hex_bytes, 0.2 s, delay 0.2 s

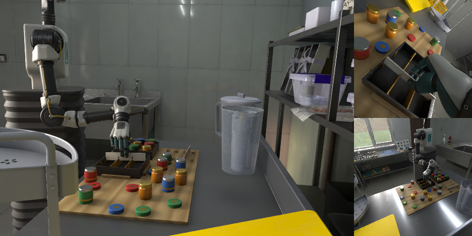R -205 385 1230, 7 100 -4, 4 -4 -100, 0, tips 16 41 124, 21 55 125, 5 52 123, -10 40 66, -22 39 59. Base. Camera 1253, 1 18 98, 100 -3 0

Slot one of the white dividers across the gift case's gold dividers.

8048018058087F4800FEE800800800800800800800800800800800800800800800800800800
